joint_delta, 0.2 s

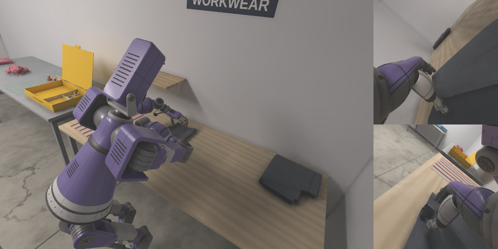R joints 87 -8 -90 102 60 -63 0, 229 257 842, 0 0 -100, -28 96 0, 60, tips 15 9 124, 21 84 126, 4 84 125, -13 85 122. L joints 75 49 -47 67 115 -51 -85, 629 261 848, 37 -21 -90, -34 87 -35, 96, tips 15 10 124, 21 -103 125, 4 -104 126, -13 -105 121. Torso joints 399. Base. Camera -180 -687 1639, 58 62 -53, 76 -65 7

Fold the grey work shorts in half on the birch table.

R494525506521488512505501t500500500i500500500m500500500r500500500 L513521468549453511566500t500500500i500499500m500500500r500500500 B500500500
